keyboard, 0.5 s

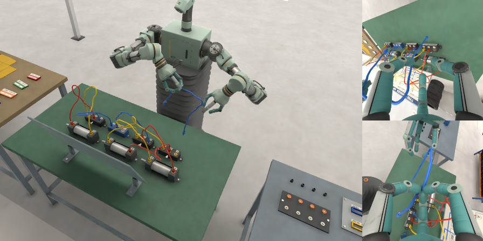R 36 818 1018, 60 71 -37, -52 0 -85, 2, tips 0 -12 132, 7 5 132, -5 4 132. L 188 904 982, -54 84 6, 83 54 -10, 40, tips 0 28 147, 25 -14 147, -24 -14 147. Base. Camera 1234, 4 71 70, 100 -6 0

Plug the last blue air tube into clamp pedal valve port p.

R> d3 s1 x2 L> d3 f1 s1 x1 B 3 -14 0.0
